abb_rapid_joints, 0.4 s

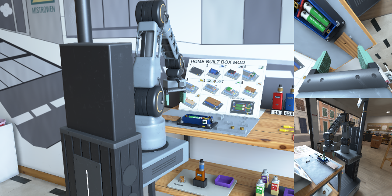R joints -19 8 123 1 47 -46, 400 118 952, 1 2 -100, -90 44 0, 76. Torso joints 468. Base. Camera -756 -711 1281, 74 64 -21, 65 -76 -3
MoveAbsJ [-18.7,8.4,123.3,1.1,47.3,-45.6], vmax, fine, tool0;
g_MoveTo 75.6;
Set_torso [468.4];
Set_base [0.0,0.0,0.0];

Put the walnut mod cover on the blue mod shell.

MoveAbsJ [-25.0,12.9,121.7,0.1,45.2,-72.0], vmax, fine, tool0;
Set_base [-0.1,0.0,0.0];
